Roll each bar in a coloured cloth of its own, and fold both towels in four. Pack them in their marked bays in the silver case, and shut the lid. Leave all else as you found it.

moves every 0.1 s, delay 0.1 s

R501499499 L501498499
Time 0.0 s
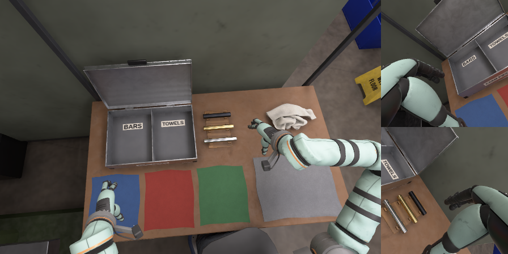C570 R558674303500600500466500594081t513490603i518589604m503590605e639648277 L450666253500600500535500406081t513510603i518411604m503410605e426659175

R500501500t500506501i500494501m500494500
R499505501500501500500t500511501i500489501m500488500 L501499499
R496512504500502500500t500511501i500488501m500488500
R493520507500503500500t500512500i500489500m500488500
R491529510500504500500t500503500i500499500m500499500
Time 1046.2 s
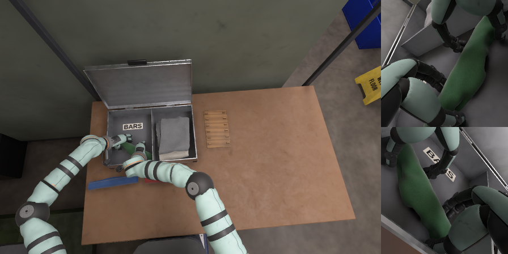C570 R446755310500600501500499600045t512510604i518568605m503567605e510679264 L424755320500600500426500433045t513489605i518432605m503432605e376690242

hold
hold
hold
hold
hold
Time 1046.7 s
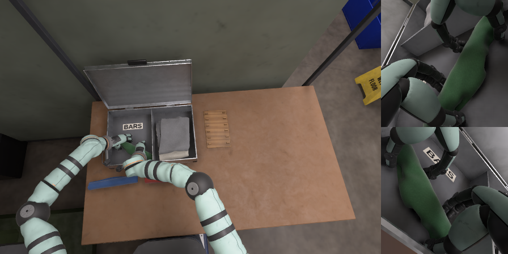C570 R446755310500600500500500600045t512510604i518568605m503567605e510680264 L424755320500600500426500433045t513489605i518432605m503432605e376691242

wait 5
R502498499
hold
hold
hold
R501496499 L501496499
R501494499 L501494499
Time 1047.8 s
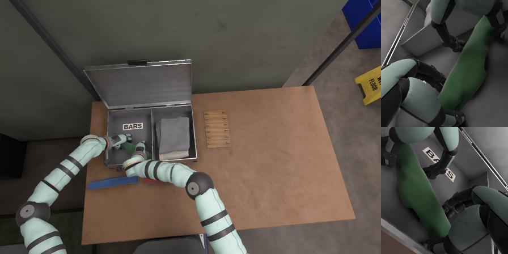C570 R446755310500600501500499600045t512510604i518568605m503567605e510680264 L424755320500600500426500433045t513489605i518432605m503432605e376691242

R501492498 L501492498
R501489498 L501489498
R501486499 L501486499
R502484499e501491500 L501484499
R502482499e501488499 L501481499
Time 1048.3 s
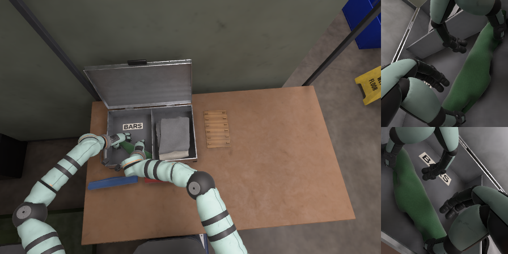C570 R446750310500600501500499600045t512510604i518568605m503567605e511677264 L424750320500600500426500433045t513489605i518432605m503432605e375688242

R501479499 L501479499
R501476498 L502476498
R501473499 L502473498e500485501
R501475499 L501475499
R502480499 L501480499
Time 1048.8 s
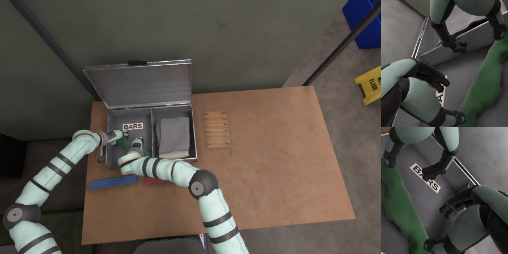C570 R446738310500600501500499600045t512510604i518568605m503567605e513669264 L424738320500600501426500433045t513489605i518432605m503432605e374681241

R501485499 L501485499
R501490499 L501490499
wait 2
L501498499
R501498499
Rt500498500i500502500m500503500 Lt500502500i500498500m500498500
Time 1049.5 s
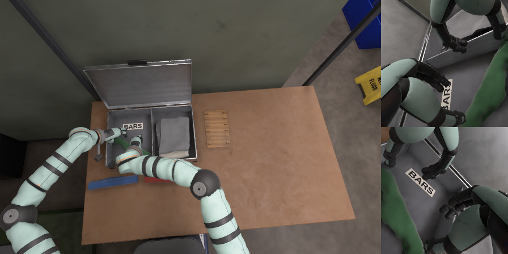C570 R446733310500600501500499600045t512510604i518568605m503567605e514665264 L424733320500600500426500433045t513489605i518432605m503432605e374678241

R503497497500499500500t500497500i500504500m500504500 L503498496500499500500t500504500i500496500m500496500
R507497494500498500500 L506497493500498500500
R511495490500497501500 L510494487500497500500
R515493486500496500500 L514492482500496500500
R520491482500495500500 L518491478500495500500
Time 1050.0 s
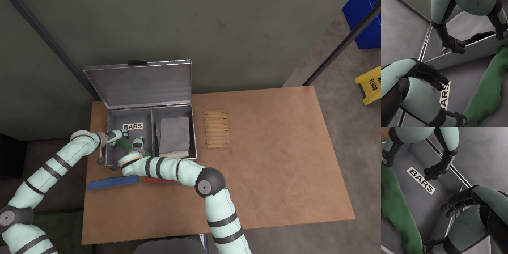C570 R449732308500600501496499600051t512508604i518572605m503571605e517663264 L426732316500600500429500430052t512493605i518429605m503429605e372676239

R522491480499494500500 L521491475500494500500
R524492480499493500500 L522492475500493500500
R524494481499493500500 L522494475499493500500
R525496482499493499500e526490499 L524497476499493500500
R526498483500493499500e528492499 L525499477500493500500
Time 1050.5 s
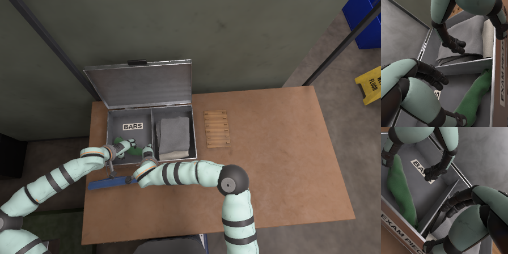C570 R461729297500600500484499599051t512508604i518572605m503571605e532655265 L438729303500600500438500422052t512493605i518429605m503428605e370668236

R526500483500492500500e528496499 L525499476500493500500
R527502483499492500500 L526501476499493500500
R527501483499493500500 L526501477499493500500
R527501484500493499500 L526501478500492500500
R526503484500493499500 L525503477500492500500e517497513
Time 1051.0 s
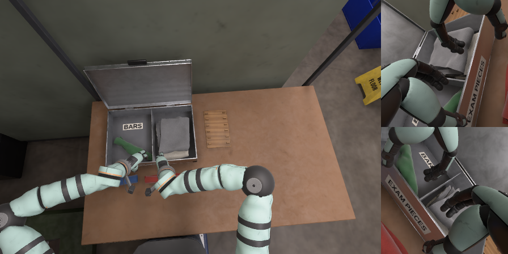C570 R475729288500600501470499595051t512508604i518572605m503571605e548652264 L452730291500600500449500414052t512493605i518429605m503428605e374666239

R524505484499493500500 L523505478500493500500
R521510484499493500500 L521509479500494500500
R518514486500495500500 L518514481499495500500
R514516489500496500500 L514516485499496499500
R510517491499497499500 L510516488500497500500
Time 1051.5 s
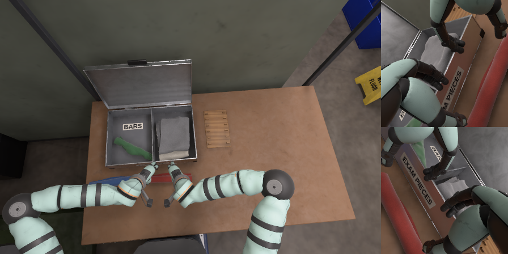C570 R487735281499600501458499591051t512508604i518572605m503571605e562655263 L463735280500600500460500408052t512493605i518429605m503428605e383667246

R506512493499498499500 L506512491500498500500
R503506495500499500500 L503507494
R501502497
hold
hold
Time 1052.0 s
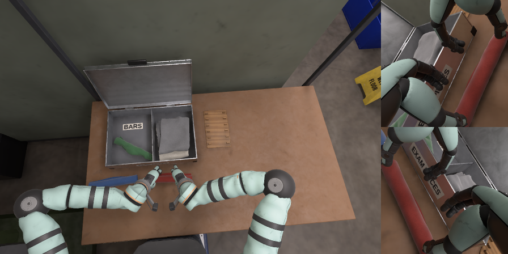C570 R490740278500600500456500590051t512508604i518572605m503571605e565660263 L466741277500600500463500407052t512493605i518429605m503428605e386671249

hold
hold
R499499499
L500499499
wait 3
R500501500 L500501499
R500504500 L500504500
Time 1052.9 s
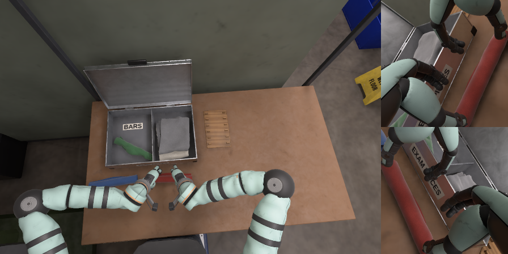C570 R489741278500600500456500590051t512508604i518572605m503571605e565660263 L465741277500600500462500407052t512493605i518429605m503428605e386671249

R500509500 L500509501500499500500
R500513501 L500513500
R501517501 L500517500
R501519501500499500500 L500519501
R500516501 L501516501
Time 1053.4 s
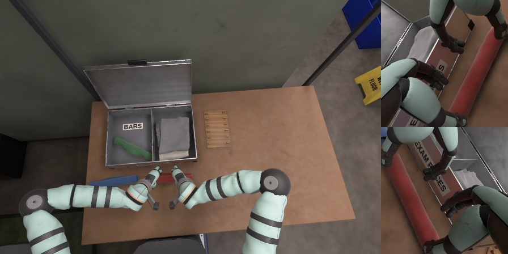C570 R490747279500600500456500590051t512508604i518572605m503571605e564666265 L465747278500600500463500407052t512493605i518428605m503428605e387677250

R500513500 L501512500
R500510499 L500510499
R500508499 L500509498
R500507499e497505502 L500507499
R500506499 L500506499e502503501
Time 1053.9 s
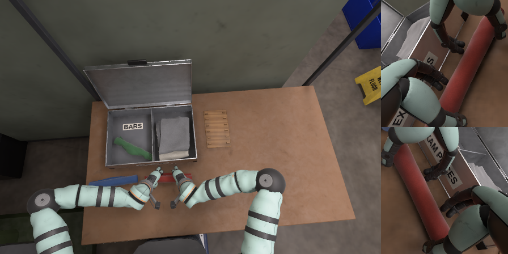C570 R490755280500600500455500589051t512508604i518572605m503571605e564672266 L466755279500600500463500407052t512493605i518428605m503428605e388683250

R500504499 L500504499
R501501499 L500501499
hold
R500501499 L500501499
hold
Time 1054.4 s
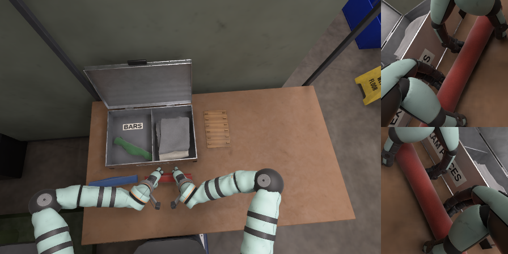C570 R490757280500600500455500589051t512508604i518572605m503571605e563673266 L466757279500600500463500407052t512493605i518428605m503428605e388684251

Ri500499500
Rt501504500i500497500m500498500 Lt500498500i500503500m500503500
Rt501510500i500491500m500492500 Lt500492500i500509500m500508500
Rt500513500i500487500m500488500 Lt500488500i500512500m500512500
Rt500512500i500487500m500488500 Li500512500m500512500
R501501499t500511500i500488500m500489500 Lt501489500i500512500m500512500
Rt500509500i499501500m500491500 Lt501489500i500513500m500510500
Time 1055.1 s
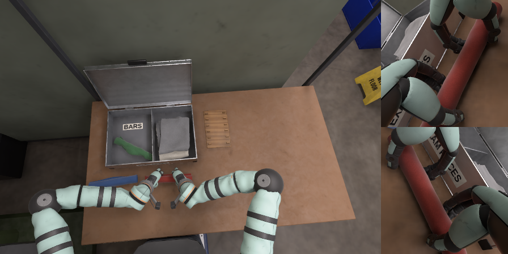C570 R489757280500600500455500589031t512518604i518564606m503559605e563673266 L466757279500600500463500407035t512485605i518436606m503440605e388684251

Rt500508500m500495500 Lt500488500i499500500m500505500
Rt500500499i499497500m500499500 Lt500494499i499499499m500505500
Rt501511497i499488498m500495498 Lt500491498i499511498m500504499
Rt502521493i499481496m501491497 Lt501480494i499520496m501509497
Rt503529488i499476493m501489495 Lt503470488i499526492m501513495
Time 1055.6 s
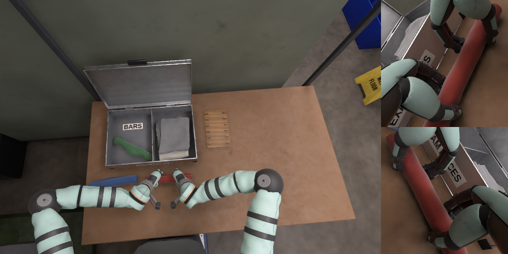C570 R489757280500600500455500589026t513521604i518563606m503556606e563673266 L466757279500600501463501407026t513480605i518439606m503445606e388684251

Rt502528489i499478494 Lt503468487i499526491
hold
Rm500490496 Lt500471488
Rt501527489m500489496
Ri500479494
Li499524492
hold
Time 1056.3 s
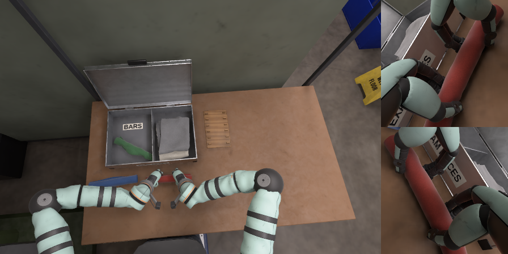C570 R489757280500600500455499589022t516523604i518561605m503555605e563673266 L466757279501600501463501407021t517477604i517441606m504446605e388684251

Rt500528489i499478494m501489496
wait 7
R501500498 L499500498
R501498498 L499499498
R500495499m500488496 L499496499
R500492499i499478493 L499492499
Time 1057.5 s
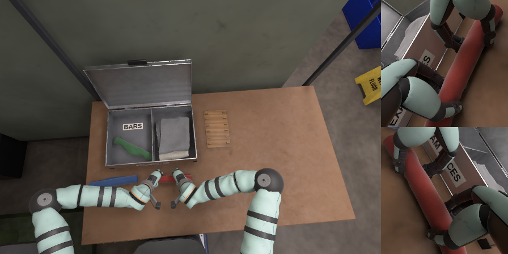C570 R489757280500600500455500590022t516523604i518561606m503555605e563673266 L466757279501600500463501407020t517477604i516441606m504446605e388684251

R501488498 L499487498
R501485498 L499485498
R501484498t500529488i498478493 L500484498m500511496
R501485499 L500485499
R500487499 L499487500
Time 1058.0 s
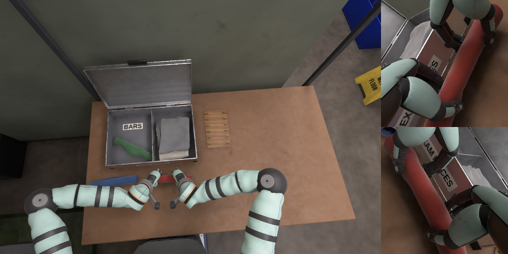C570 R490751280500600500455500590022t516523604i518561606m502554605e564669265 L466751279500600500463500407020t518477604i516442606m503447605e388680251

R500489499 L499489499
R501491499 L499492499
R501494499 L500494499
hold
hold
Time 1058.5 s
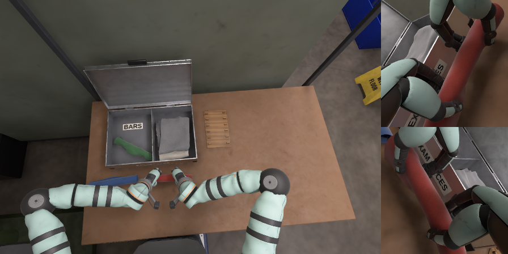C570 R489747280500600500455500589022t516523604i518561606m502554605e564666265 L466747279500600500463500407019t517476604i516442606m503447605e387677250

hold
R501494499 L499494498
R501490499 L499490498
R501485499 L500484499
R501479499 L500479499
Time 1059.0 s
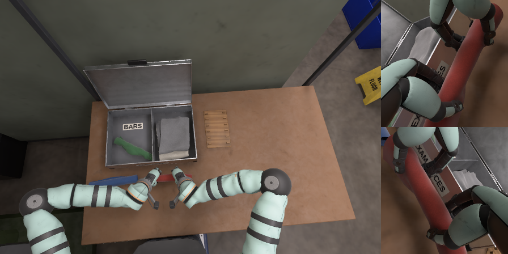C570 R489745280500600500455500589021t516524604i517560606m502554605e565664264 L466745279500600500463500407019t518476604i516442606m503447605e387675250

R500473499e503479494 L499474499
R500471498e502477492 L499471498e498490496
R500472498 L499472498e499479495
R500476499 L499476499
R501482499 L500482499
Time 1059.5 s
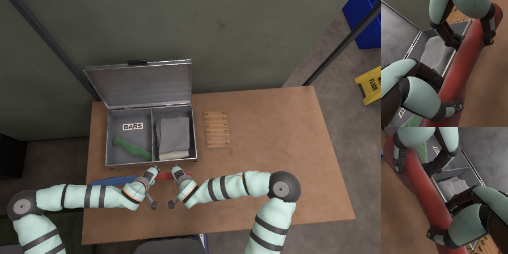C570 R489733280500600500455500590021t516524604i517560606m502554605e566654261 L465733279500600500463500407019t518476604i516442606m503447605e386666248

R501489499 L500489499
L500493499
hold
R501497499
hold
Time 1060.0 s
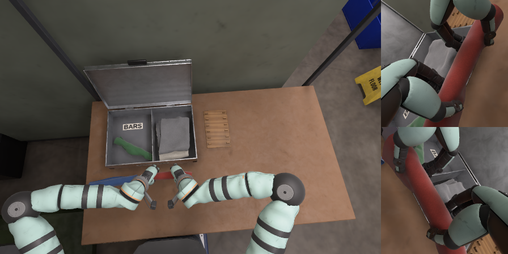C570 R489728280500600500455500590021t516524604i517560606m502554605e567651259 L466728279500600500464500407019t518476604i516442606m503447605e386662247

hold
B500501500
B502509501
B504520502
B504525502
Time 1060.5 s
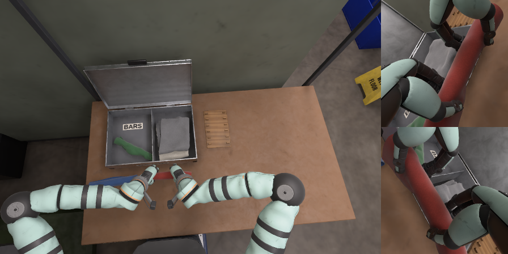C570 R488728280499600500455500589021t516524604i517560606m502554605e565650259 L464728279499600500464500407019t518476604i516442606m503447605e384662247

B503519502
R498498498
hold
hold
hold
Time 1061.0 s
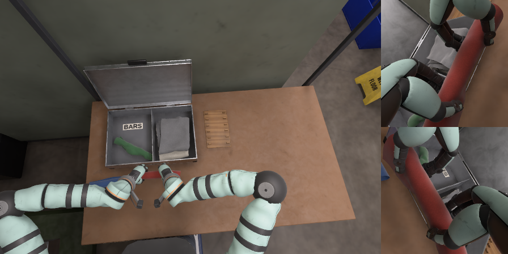C570 R479728281500600500455500589021t516524604i517560606m502554605e557650260 L455728279500600500464500407019t518476604i516442606m503447605e377662247

hold
hold
hold
hold
hold
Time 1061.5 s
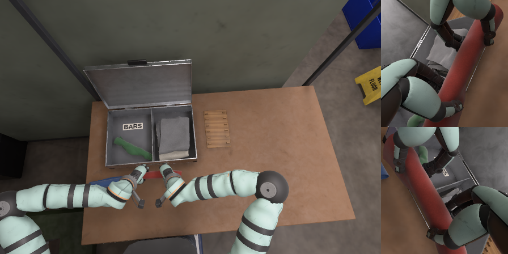C570 R479728281500600500455500589021t516524604i517560606m502554605e557651260 L455728279500600500464500407019t518476604i516442606m503447605e376662247

hold
R501499499 L501498499i501523492
L499499499
hold
R498497499i500478493m502489495 L499498499t498472488m501511495
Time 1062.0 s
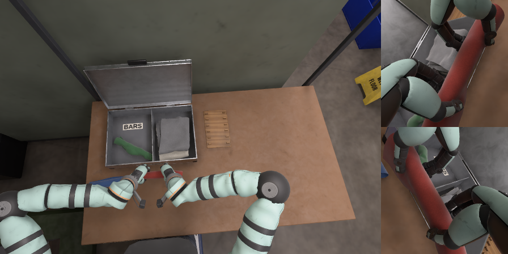C570 R480729281500600500455500589021t516523604i517560606m502554605e557651260 L456728280500600500464500407018t518476604i518442606m503448605e376662247

R497497501500501500500 L498497502500501500500
R495497506500503500500 L495497507500503500500m501510496
R490497511500504500500 L492497514500505500500
R486497515500505500500 L487497520500507500500
R483496518501507500500 L484496525501508500500
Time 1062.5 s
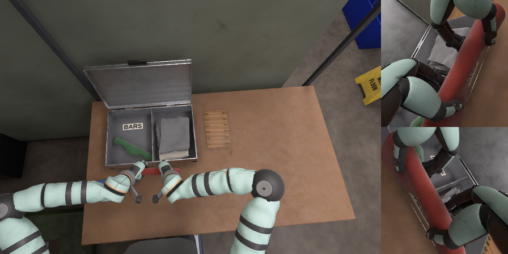C570 R477728284500600499459501591021t517523604i518559606m504554605e554651262 L453728283500600500461499408017t518476604i518443606m503449605e374663246

R481496520501508500500 L483496527501509500500
R481496521500508500500 L483497527500509499500
R481496521501507501500 L484496528500509499500i499523491
R482496521501507501500 L484496528501509500500
R482496521501508501500m500489496 L484496527501509500500
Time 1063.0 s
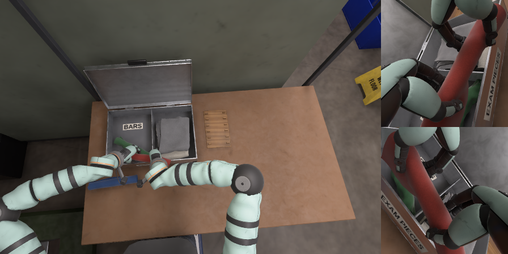C570 R466728297500600500474500597021t517523604i518559606m504554605e541651265 L442728301500600499446499416017t519476604i520443606m503450605e369666243

R481496521501508500500 L484496527501509500500t497473489i497522492
R482496521501507500500 L484497527500509500500
R482498522501507501500 L485498527500509500500
R482499523501506501500 L485499527501508500500
R482499523501506500500 L485499528501507500500t497474489
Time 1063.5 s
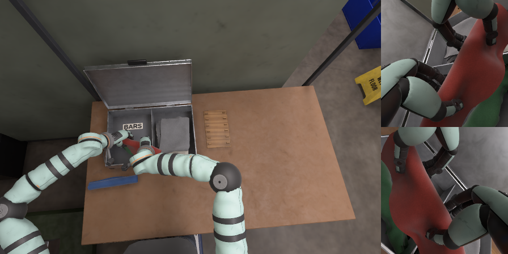C570 R456728310500600500490500599021t517523604i518559605m503553605e527655267 L433727317500600499434499425016t519476604i520443606m503451605e370671245

R482500523500506500500 L485500527501507500500t497474490
R482500523501506500500 L485500527501508500500
R483501521501506501500t499530488 L486501526500508500500
R485503519501506501500 L488504523500507500500
R489506515501505500500 L491506518501506501500
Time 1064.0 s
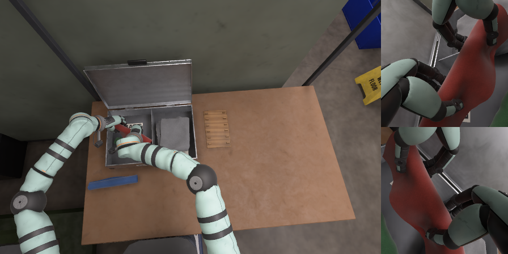C570 R445729323500600499503501600021t517523604i518559605m503553605e511664267 L423729333500600499425500434016t519476604i520443606m503451605e378680250

R494508509501504500500 L495508512501505501500i497521493
R497508504 L499508506500504500500
R500506501501501501500 L501505501
R501502499 L501502499501501501500
L501499498501501501500t497475491
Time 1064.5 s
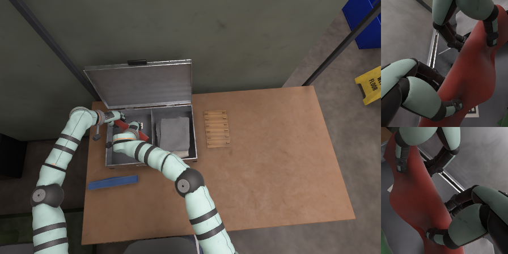C570 R442734328500600499509501600021t517523604i518559606m503553605e502672265 L421734339500600500421500439016t519475604i518443606m503451605e387685255

Lm501507497
Lt497476491i499520493
hold
Lt497477492
Li499519494
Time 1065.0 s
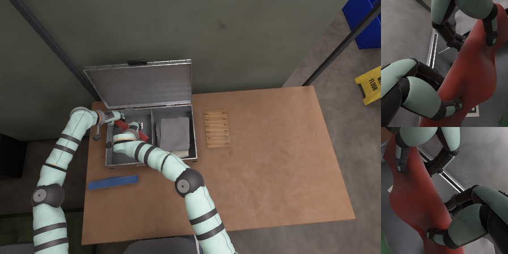C570 R442734328500600500509500600021t517523604i518559606m503553605e502672265 L421734339499600500421500439016t518475604i518444606m504450605e388686255

hold
hold
R502499499 L501498498t497478492
R502500499 L501500498
R502502500 L501502499500500500500t497479492i499518494m500507497
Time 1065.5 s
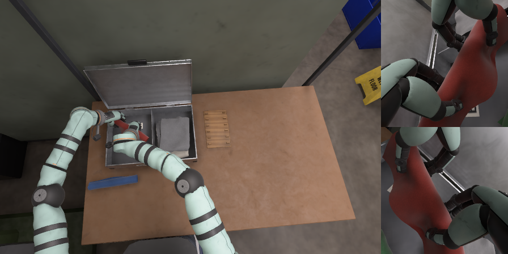C570 R442735328500600500509500600021t517523604i518559606m503553605e502672265 L421735340499600500421500439016t518475604i518444606m504450605e388686255

R502505502500499500500 L501505501
R503509503 L502508502500499500500
R503511503501498500500 L502510502t497478492i500519494
R502512502 L501511501t497477492
R502513500 L501512499
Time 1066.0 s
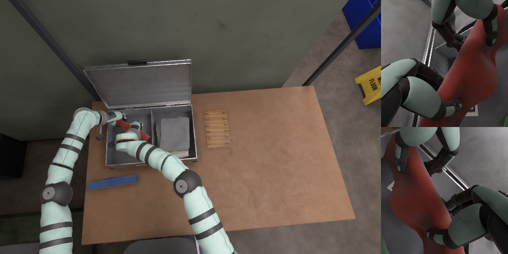C570 R442740330500600500507500600021t518523604i519559606m503553605e501677265 L421740342500600500421500438016t518475604i517444606m503450605e393689257

R502512498 L501512496
R502512496 L501511494t497478492
R502511493500498501500e499505500 L501510491501499500500t497479492
R503510491 L501509488501498500500t497479493i500518494
R503508490500497500500 L501508486500498500500e485503495
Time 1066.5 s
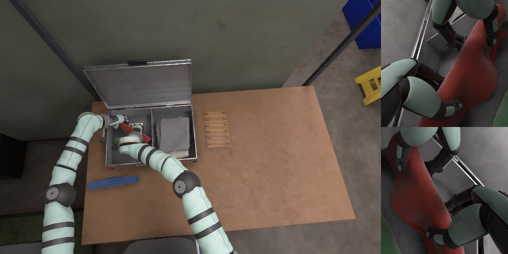C570 R442749329500600500506500600021t518523604i518559606m503553605e500681264 L421748341500600500422500437016t518475604i518443606m503450605e393693256

R503507490500497500500 L502507487500498500500e488502496
R503506490500498500500 L502506488t497480493i499518494m500506497e490502496
R503504491500498500500 L502505488500499500500
R503503492500498500500 L501503489500499500500
R502502492500498500500 L501502490500499500500
